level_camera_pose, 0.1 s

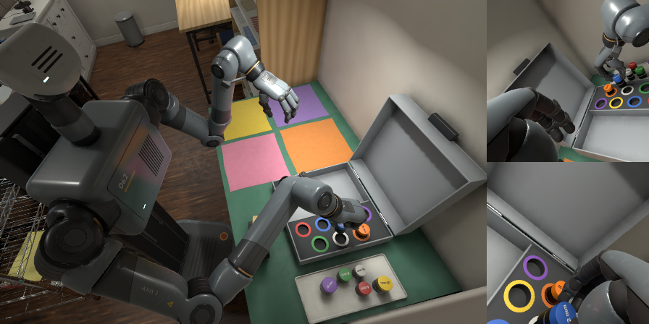R 197 704 272, 1 100 -9, 99 -1 10, 25, tips 17 25 123, 25 66 125, 6 66 125, -13 42 57. L 40 541 565, 15 98 -9, -83 17 53, 48, tips 16 -15 123, 26 -79 125, 6 -80 125, -15 -79 121. Base. Camera 1599, -11 80 59, 99 13 0
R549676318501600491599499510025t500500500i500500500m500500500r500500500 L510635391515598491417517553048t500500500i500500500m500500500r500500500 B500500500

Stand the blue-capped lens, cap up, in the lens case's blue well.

R542676324501600491599500513010t501511498i499494498m500495499r500499500 Li500501500m500501500r500501500
